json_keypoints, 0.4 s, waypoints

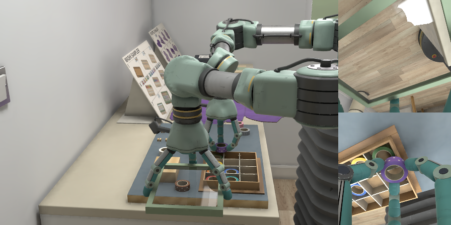R 442 -68 78, 0 0 -100, -87 -49 0, 34, tips 0 -25 146, 21 13 146, -22 12 146. L 537 279 134, 0 0 -100, -10 -100 0, 142, tips 0 93 140, 82 -47 138, -82 -47 139. Base. Camera 529 1103 578, 5 -95 -32, -100 -4 -4
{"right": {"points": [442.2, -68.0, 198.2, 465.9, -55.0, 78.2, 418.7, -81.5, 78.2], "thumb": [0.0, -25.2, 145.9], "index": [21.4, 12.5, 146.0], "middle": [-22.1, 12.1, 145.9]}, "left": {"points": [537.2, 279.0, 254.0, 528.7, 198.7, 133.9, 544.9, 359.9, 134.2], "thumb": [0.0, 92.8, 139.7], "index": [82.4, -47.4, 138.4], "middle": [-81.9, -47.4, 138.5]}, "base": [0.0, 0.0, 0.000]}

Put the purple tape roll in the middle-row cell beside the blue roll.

{"right": {"points": [418.3, -4.2, 192.0, 435.4, 5.3, 72.0, 401.1, -14.0, 72.1], "thumb": [0.0, -17.3, 143.5], "index": [10.7, 6.2, 141.7], "middle": [-11.1, 6.1, 141.6]}, "left": {"points": [537.0, 279.5, 254.1, 528.5, 199.0, 134.0, 544.6, 360.3, 134.3], "thumb": [-1.0, 90.4, 140.5], "index": [75.5, -45.5, 141.4], "middle": [-75.2, -44.5, 142.3]}}
